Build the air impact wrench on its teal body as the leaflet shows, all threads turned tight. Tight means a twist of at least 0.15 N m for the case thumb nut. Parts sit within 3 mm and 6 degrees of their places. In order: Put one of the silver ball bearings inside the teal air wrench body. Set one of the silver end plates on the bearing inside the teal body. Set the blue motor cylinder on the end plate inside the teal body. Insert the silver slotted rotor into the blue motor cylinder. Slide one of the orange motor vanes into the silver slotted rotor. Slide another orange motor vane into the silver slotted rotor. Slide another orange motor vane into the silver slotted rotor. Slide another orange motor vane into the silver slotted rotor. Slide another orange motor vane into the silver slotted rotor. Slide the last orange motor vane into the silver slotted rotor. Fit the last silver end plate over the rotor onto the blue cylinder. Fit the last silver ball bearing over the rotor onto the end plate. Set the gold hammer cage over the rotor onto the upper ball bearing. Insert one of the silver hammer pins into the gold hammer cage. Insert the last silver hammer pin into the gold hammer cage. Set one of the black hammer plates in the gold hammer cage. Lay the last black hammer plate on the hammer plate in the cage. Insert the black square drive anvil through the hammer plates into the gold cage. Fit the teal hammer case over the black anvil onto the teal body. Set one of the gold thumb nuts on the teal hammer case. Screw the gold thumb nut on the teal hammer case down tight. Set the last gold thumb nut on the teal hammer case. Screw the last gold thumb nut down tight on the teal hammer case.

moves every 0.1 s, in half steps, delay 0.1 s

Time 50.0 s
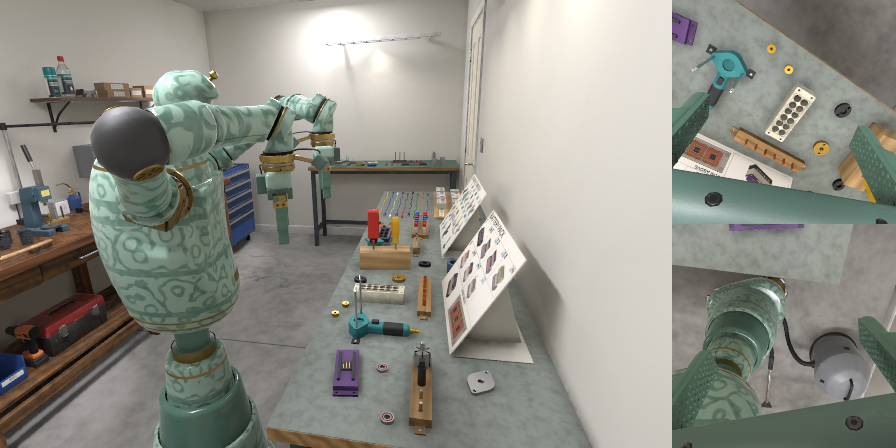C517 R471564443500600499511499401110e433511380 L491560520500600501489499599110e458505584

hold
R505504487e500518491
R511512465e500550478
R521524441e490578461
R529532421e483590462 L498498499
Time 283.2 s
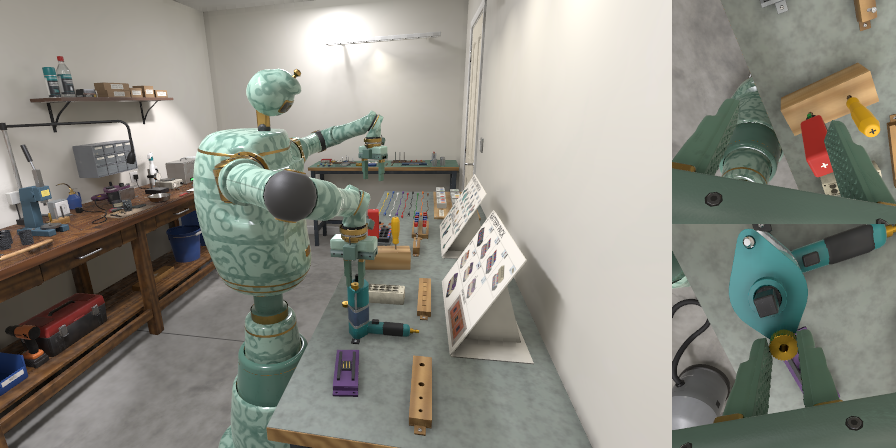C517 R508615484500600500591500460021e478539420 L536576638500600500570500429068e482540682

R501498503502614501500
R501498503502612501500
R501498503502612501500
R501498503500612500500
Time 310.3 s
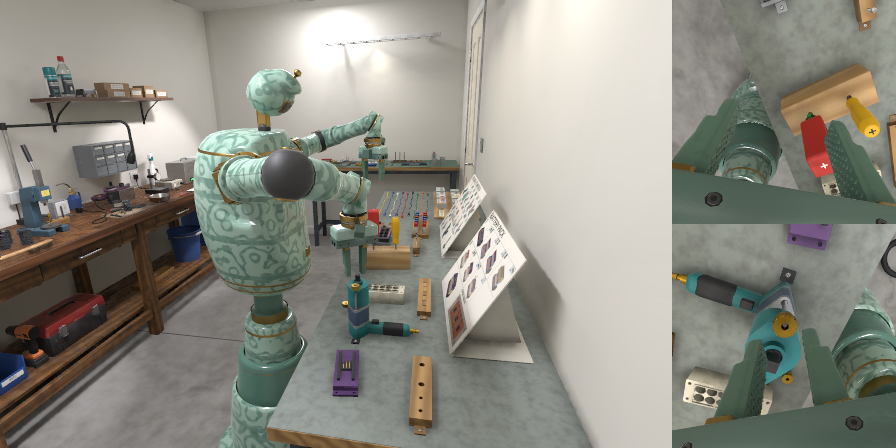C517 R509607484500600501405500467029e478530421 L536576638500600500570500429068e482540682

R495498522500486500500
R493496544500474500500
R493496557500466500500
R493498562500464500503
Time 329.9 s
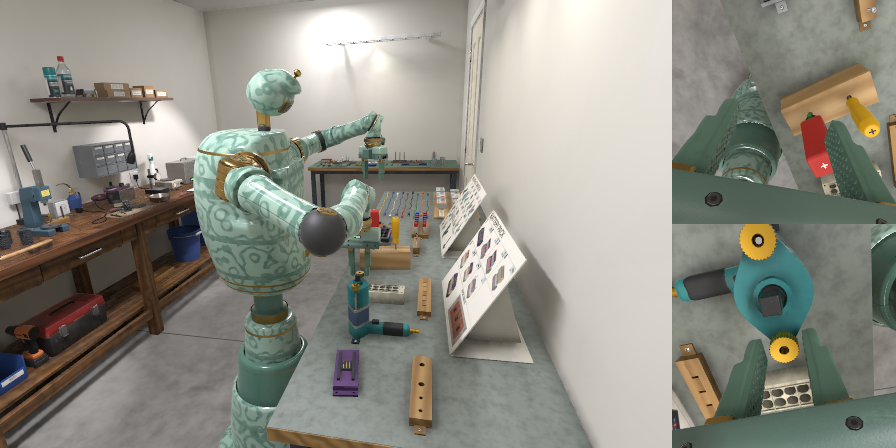C517 R512615502500600501402500521029e491560432 L536576638500600500570500429068e482540682

hold
R500500500
R500500500500524500500
R500500500500566500500
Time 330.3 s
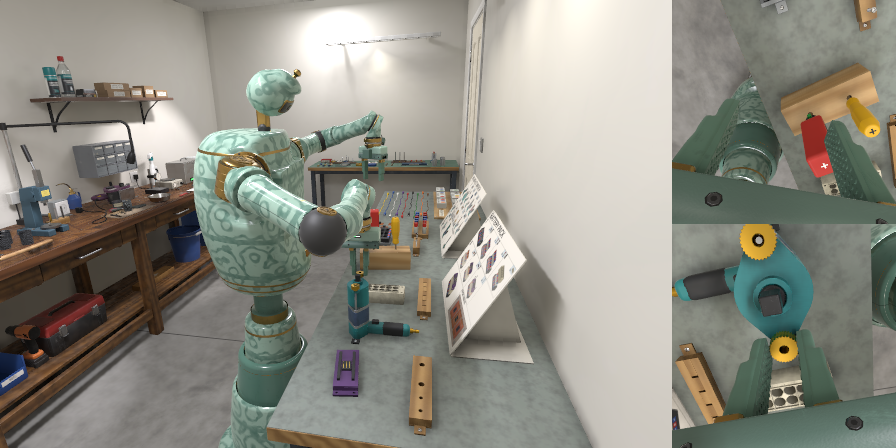C517 R512615502500600501402500521021e491560432 L536576638500600500570500429068e482540682

R500500500500594500500
R500500500500604500500
R500500500500606500500
R500500500500608500500
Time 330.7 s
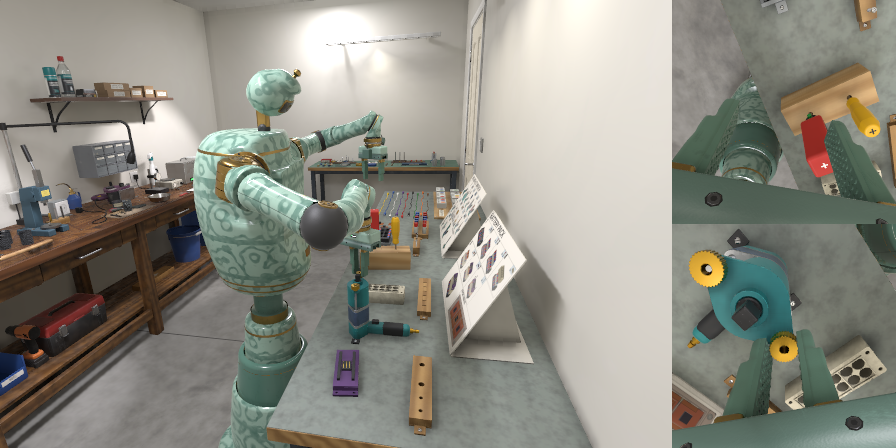C517 R512615502500600500432499573021e492557432 L536576638500600500570500429068e482540682

R500500500498608499500
R500500500499606497500
R500500500501606498500
R500500500500606500500
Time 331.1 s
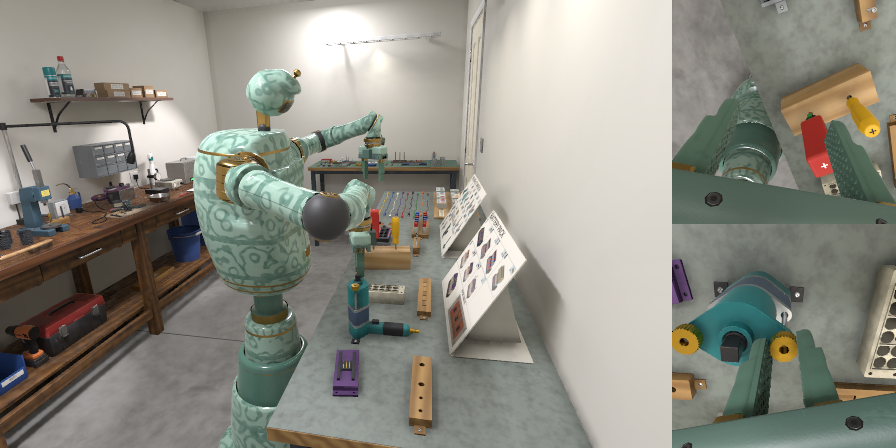C517 R512615502500600500504500600021e493552432 L536576638500600500570500429068e482540682

R500500500500606500500
R500500500500606500500
R500500500500606500500
R501500498500606500500
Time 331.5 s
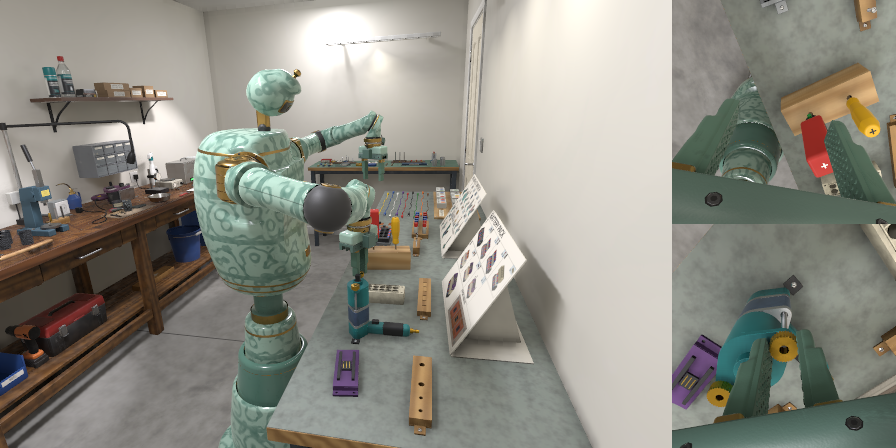C517 R512615503500600500574500567021e494548432 L536576638500600500570500429068e482540682

R500498500500608500500
R500498500500606500500
R500498500500604500500e502488501
R500498500498606499500
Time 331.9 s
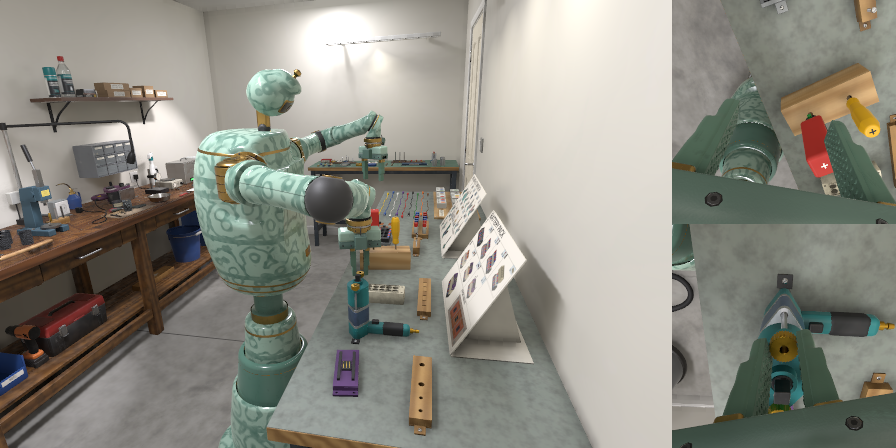C517 R512615503500600500600500496021e495544433 L536576638500600500570500429068e482540682

R498498499498606499500
R498498499501606498500
R498498499501608498500
R498498499500606500500
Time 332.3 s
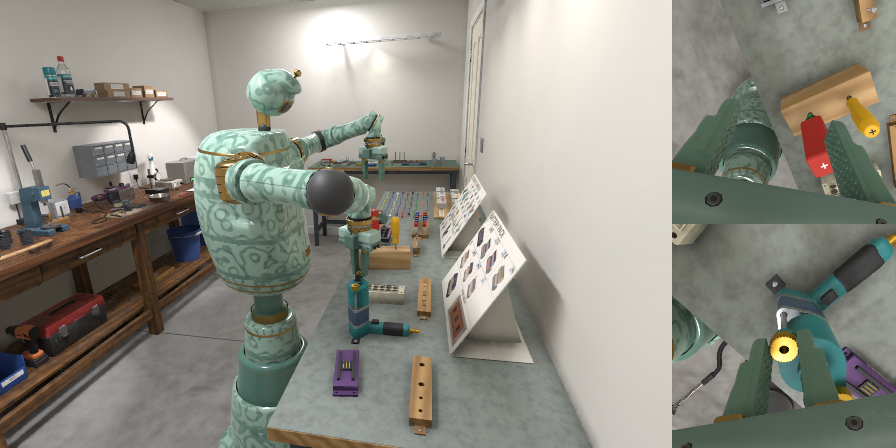C517 R513615502500600500567500426021e495541434 L536576638500600500570500429068e482540682

R498498499500608500500
R498498499500606500500
R497498501500606500500
R499498502500606500500
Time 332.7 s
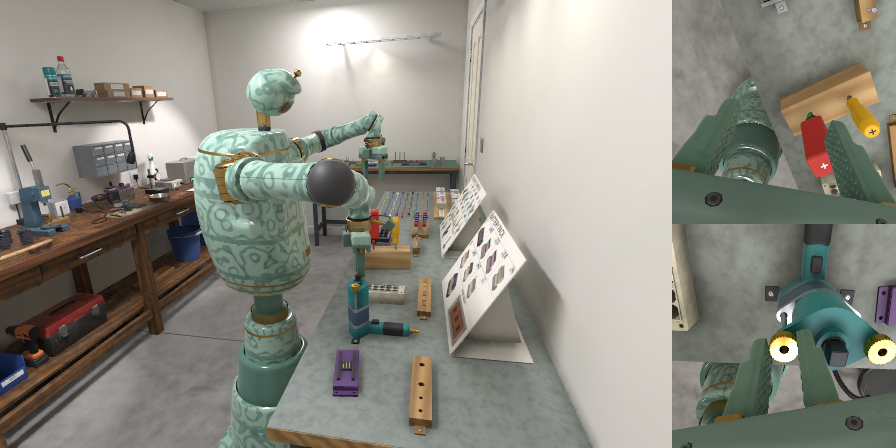C517 R513615502500600500495500400021e496537435 L536576638500600500570500429068e482540682

R499498502500606500500
R499498502500608500500
R499498502501584498500
R499498502501540498500
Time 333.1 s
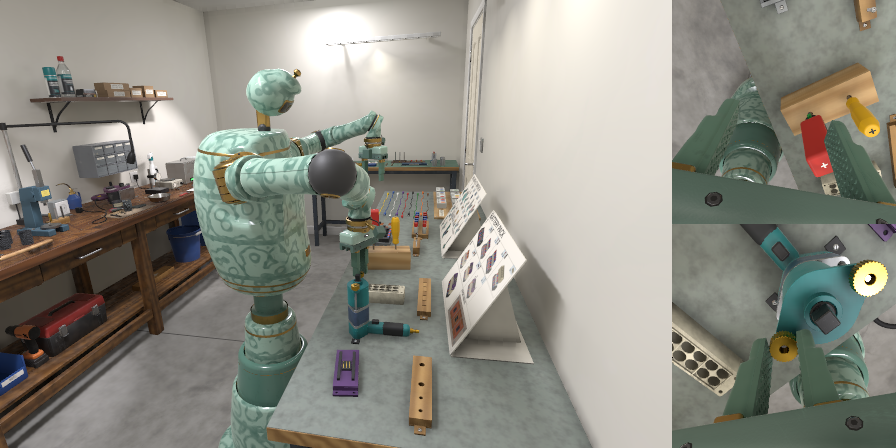C517 R513615502500600500425500434021e497532436 L536576638500600500570500429068e482540682

hold
hold
R499498502502500501510
R499498502502500501508
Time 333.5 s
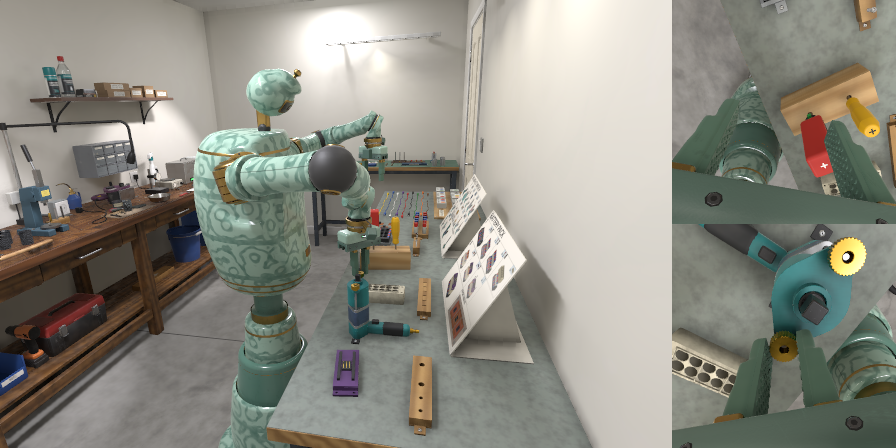C517 R513615502500600500414500448021e497531437 L536576638500600500570500429068e482540682

R499498502500498500500
hold
R500498500500496500500
R500496500500484500500
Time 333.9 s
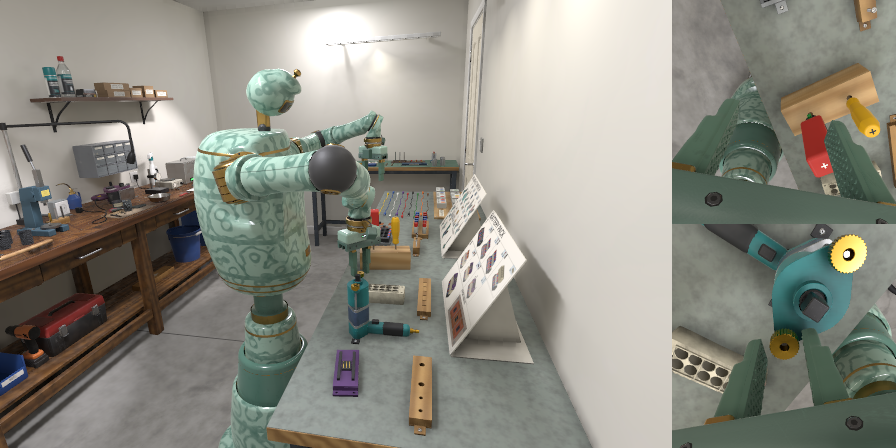C517 R512615502500600500415500448029e497531437 L536576638500600500570500429068e482540682

R498496499500466500500e496512494
R498498499500434500500
R498498499500406500500
R500500500500394500500
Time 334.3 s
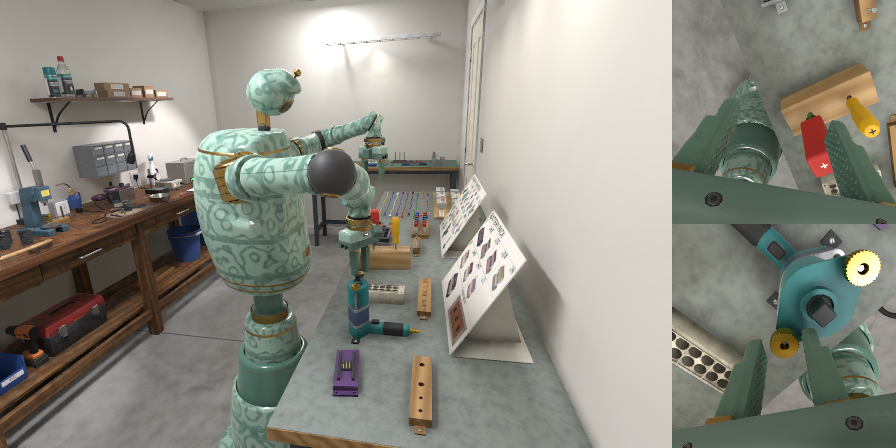C517 R512614502500600500432500427029e497533436 L536576638500600500570500429068e482540682

R500500500500394500500
R501500498500392500500
R498500499500390500500
R498500499500392500500
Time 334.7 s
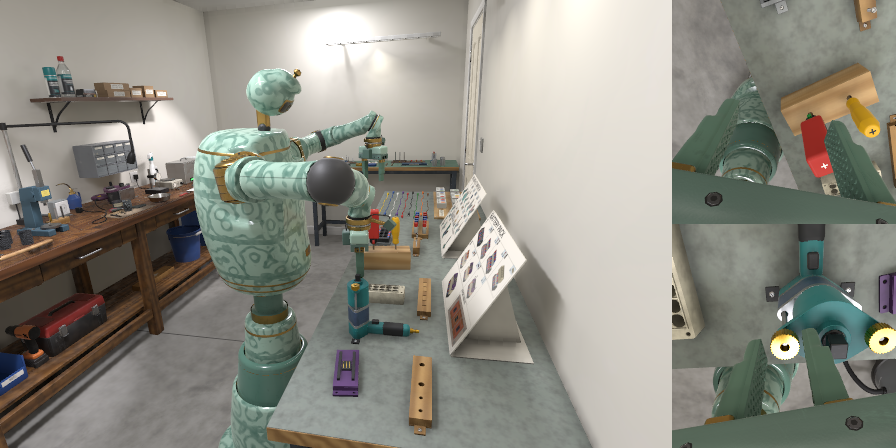C517 R513614502500600500504500400029e496537434 L536576638500600500570500429068e482540682

R498500499500392500500
R500498500500392500500
R500500500498392499500
R500500500498392499500
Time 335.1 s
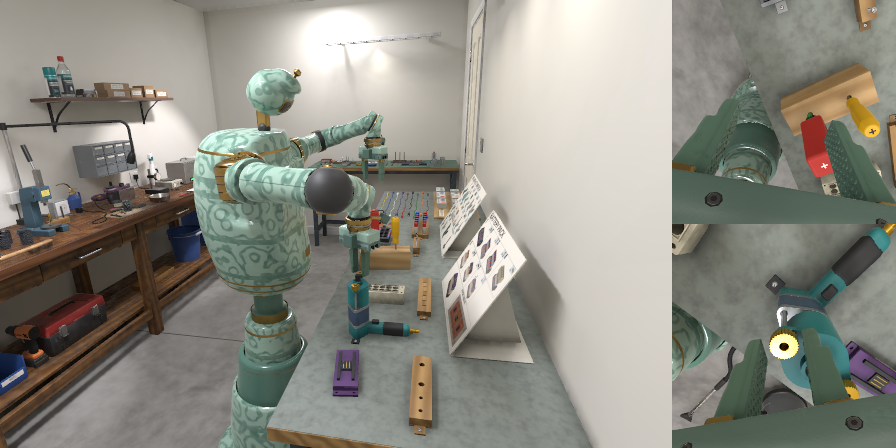C517 R512614502500600501575501434029e495541433 L536576638500600500570500429068e482540682

R500500500500390500500e496526498
R500498500500390500500
R498500499500392500500
R498500499499390502500
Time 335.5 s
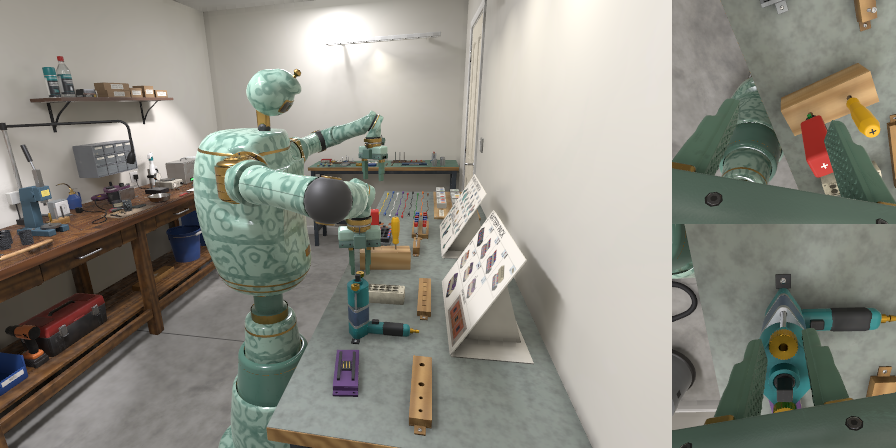C517 R513614502500600501600500508029e494545432 L536576638500600500570500429068e482540682

R500500500497392501500
R500500500500392500500
R498500499500390500500
R498500499500392500500
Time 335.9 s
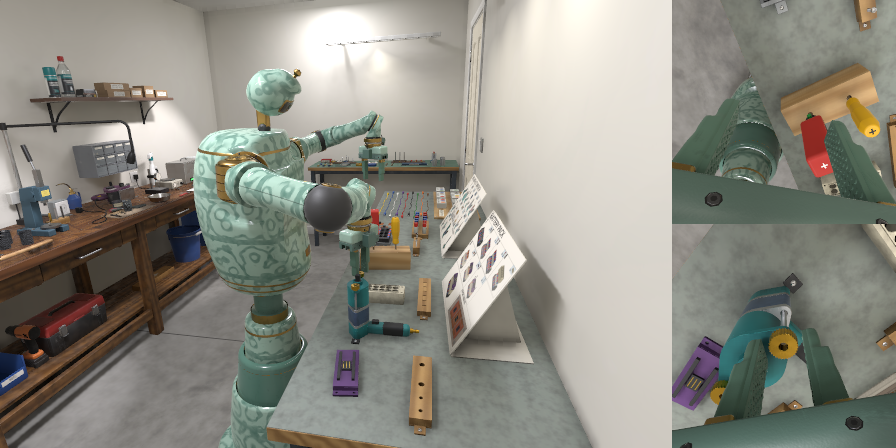C517 R513614502500600500563500578029e494549432 L536576638500600500570500429068e482540682

R499498502500392500500
R500498500500392500500
R500500500500390500500
R498500499500392500500
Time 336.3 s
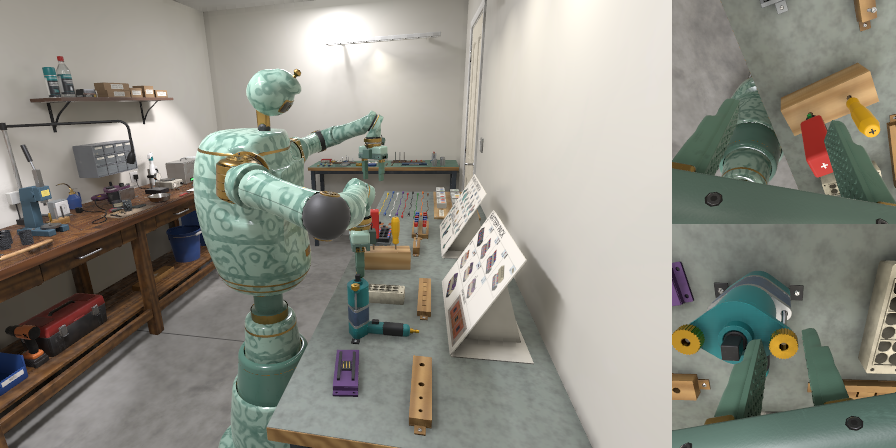C517 R513614502500600500487500599029e493553432 L536576638500600500570500429068e482540682

R498500499499390502500e494528499
R500500500499392502500
R500500500500396500500
R500502500500422500500
